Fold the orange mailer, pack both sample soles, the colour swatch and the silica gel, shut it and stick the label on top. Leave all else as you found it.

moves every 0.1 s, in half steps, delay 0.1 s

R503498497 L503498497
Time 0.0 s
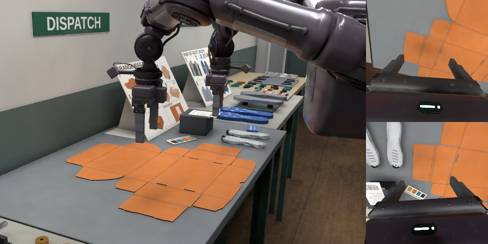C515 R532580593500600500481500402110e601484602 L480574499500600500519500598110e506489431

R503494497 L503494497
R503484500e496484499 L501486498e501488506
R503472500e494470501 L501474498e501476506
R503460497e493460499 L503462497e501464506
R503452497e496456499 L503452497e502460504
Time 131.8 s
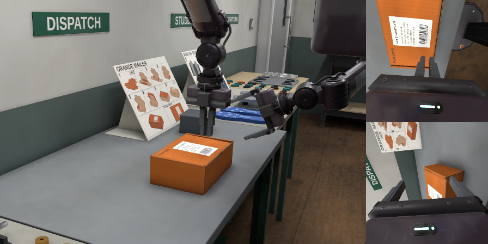C515 R545577560418545536542589482110e657530581 L518576515499600500591501460024e498469455

L481460387500500500540e505466380
L489476432500500500540e508478427
L499494476498500499540
L503498500498500499540
L502498504498500499529
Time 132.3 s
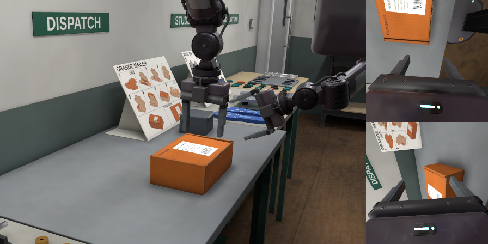C515 R545577560418546536542589482110e656530582 L515571500500600501591500460096e500464438

hold
hold
hold
hold
hold
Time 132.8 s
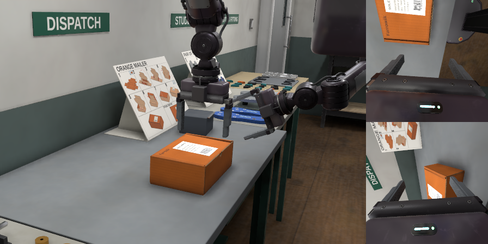C515 R545577560418546536542589482110e656530582 L515571500500600500591500460110e500464438

hold
hold
hold
hold
hold
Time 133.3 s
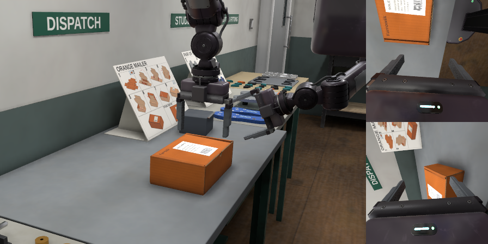C515 R545577560418546536542589482110e656530582 L515571500500600500591500460110e500464438

hold
hold
hold
hold
hold
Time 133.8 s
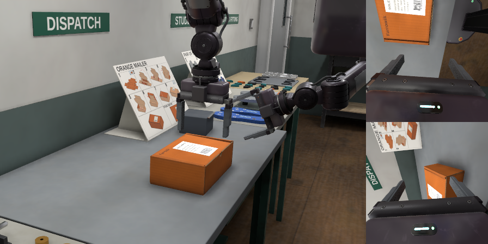C515 R545577560418546536542589482110e656530582 L515571500500600500591500460110e500464438

done
